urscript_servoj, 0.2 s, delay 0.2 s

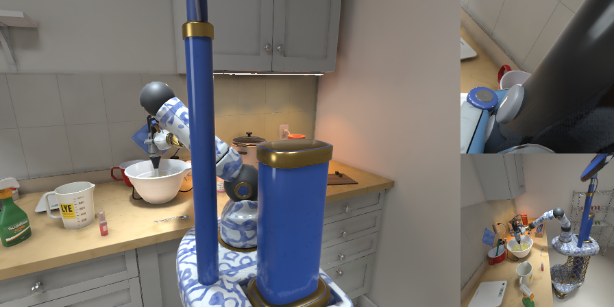R joints -64 43 -70 120 -33 -68 145, 647 202 265, 82 55 -14, 56 -83 0, 4, tips 0 -4 142, 12 12 142, -6 7 137. Torso joints 581. Base. Camera -542 294 497, 89 -38 -25, -39 -92 -1
servoj([-1.1145, 0.7539, -1.2142, 2.1030, -0.5675, -1.1910, 2.5308])
rq_move(248)
set_thumb([0.000, -0.004, 0.142])
set_index([0.012, 0.012, 0.142])
set_middle([-0.006, 0.007, 0.137])
set_torso([0.581])
set_base([0.000, 0.000, 0.0000])

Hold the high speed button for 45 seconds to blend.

servoj([-1.1246, 0.7449, -1.2207, 2.1002, -0.5829, -1.1730, 2.5394])
rq_move(255)
set_thumb([0.000, 0.009, 0.136])
set_index([0.008, 0.004, 0.139])
set_middle([0.002, -0.003, 0.130])
set_base([0.000, 0.000, 0.0001])
